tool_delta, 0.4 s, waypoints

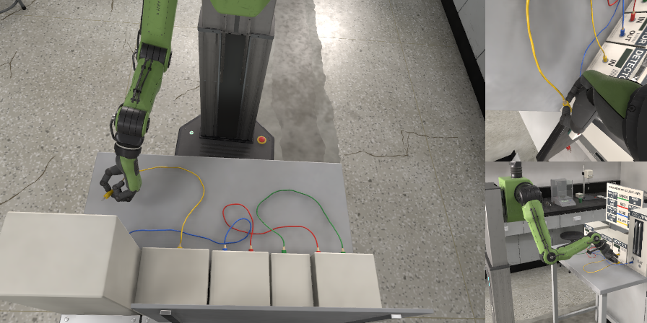R -282 916 362, -75 50 -44, 67 53 -53, 2, tips 17 34 106, 18 58 108, 6 45 63, -10 43 56. Base. Camera 1008, 8 88 46, 100 -9 0

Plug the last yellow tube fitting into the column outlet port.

R462517538500488468498t503516490i503484490m500500500r500499500 B500500501
